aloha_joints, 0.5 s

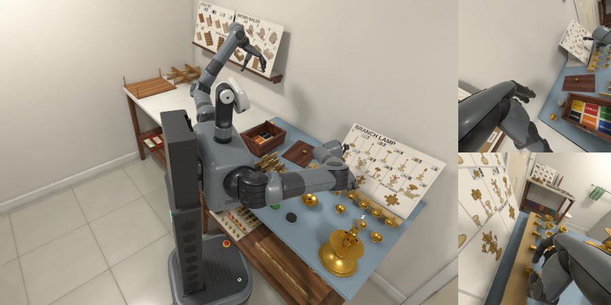R joints 90 28 -100 76 72 -90 157, 674 -79 51, 23 6 -97, 13 -99 -3, 8, tips 18 29 108, 25 63 109, 6 44 75, -13 40 67. L joints 2 88 53 94 97 -107 -4, 399 548 424, 0 0 -100, -98 20 -1, 96, tips 17 13 122, 29 -106 123, 6 -107 125, -18 -107 121. Torso joints 565. Base. Camera -199 -720 966, 28 72 -63, 95 -32 5
[0.029, 1.536, 0.923, 1.646, 1.686, -1.872, -0.066, 1.00, 0.017, 0.013, 0.122, 0.029, -0.106, 0.123, 0.006, -0.107, 0.125, -0.018, -0.107, 0.121, 1.579, 0.484, -1.748, 1.334, 1.256, -1.567, 2.740, 0.08, 0.018, 0.029, 0.108, 0.025, 0.063, 0.109, 0.006, 0.044, 0.075, -0.013, 0.040, 0.067, 0.565, 0.000, 0.000, 0.000]

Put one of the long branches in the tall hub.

[0.035, 1.551, 0.916, 1.632, 1.693, -1.871, -0.067, 1.00, 0.017, 0.013, 0.122, 0.029, -0.106, 0.123, 0.006, -0.107, 0.125, -0.018, -0.107, 0.121, 1.561, 0.453, -1.768, 1.289, 1.250, -1.538, 2.738, 0.08, 0.018, 0.029, 0.108, 0.025, 0.063, 0.109, 0.006, 0.044, 0.074, -0.013, 0.040, 0.066, 0.561, 0.000, 0.000, 0.000]
